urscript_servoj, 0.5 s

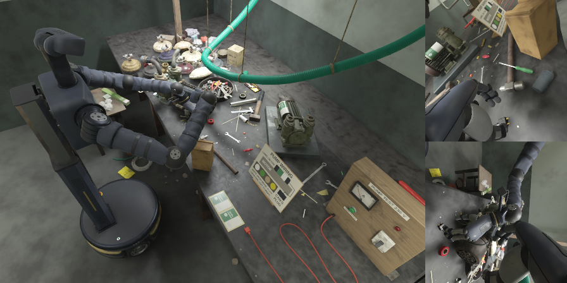R joints 63 48 -52 91 109 -64 -103, 604 -156 1031, 62 34 -71, -48 88 0, 56, tips 15 11 124, 24 82 126, 7 82 125, -10 41 66, -22 39 60. L joints 56 9 -64 73 58 -60 -7, 580 -79 841, -3 -2 -100, -51 86 0, 40, tips 15 -19 124, 24 -74 125, 6 -74 125, -10 -40 66, -21 -39 59. Torso joints 690. Base. Camera 33 -1117 1932, 37 57 -73, 83 -55 0
servoj([1.1064, 0.8381, -0.9099, 1.5838, 1.8984, -1.1250, -1.8037]) # right
rq_move(106) # right
set_thumb([0.015, 0.011, 0.124]) # right
set_index([0.024, 0.082, 0.126]) # right
set_middle([0.007, 0.082, 0.125]) # right
set_ring([-0.010, 0.041, 0.066]) # right
set_little([-0.022, 0.039, 0.060]) # right
servoj([0.9817, 0.1640, -1.1162, 1.2699, 1.0201, -1.0417, -0.1142]) # left
rq_move(149) # left
set_thumb([0.015, -0.019, 0.124]) # left
set_index([0.024, -0.074, 0.125]) # left
set_middle([0.006, -0.074, 0.125]) # left
set_ring([-0.010, -0.040, 0.066]) # left
set_little([-0.021, -0.039, 0.059]) # left
set_torso([0.690])
set_base([0.000, 0.000, 0.0000])

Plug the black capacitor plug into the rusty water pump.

rq_move(105) # right
set_index([0.024, 0.083, 0.125]) # right
set_middle([0.007, 0.083, 0.125]) # right
set_ring([-0.010, 0.040, 0.065]) # right
set_little([-0.021, 0.039, 0.059]) # right
servoj([0.9619, 0.1441, -1.0804, 1.1532, 1.0911, -1.0039, -0.1739]) # left
set_thumb([0.015, -0.020, 0.124]) # left
set_ring([-0.010, -0.040, 0.067]) # left
